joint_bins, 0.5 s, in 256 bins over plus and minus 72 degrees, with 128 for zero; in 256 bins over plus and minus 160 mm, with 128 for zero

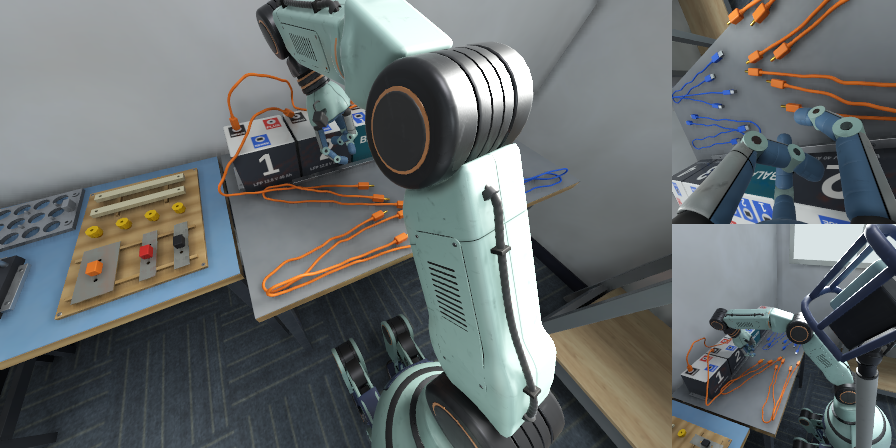R joints -6 20 62 -20 108 -29, 476 -32 126, -38 -35 -86, 73 46 -51, 31, tips 0 29 102, 18 11 147, -18 11 147. Torso joints 34. Base. Camera 87 180 448, 54 -24 -81, -41 -91 0

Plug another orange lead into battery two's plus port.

129 128 150 121 118 119 57 128 128 128 128 128 128 128 128 128 128 128 128 128
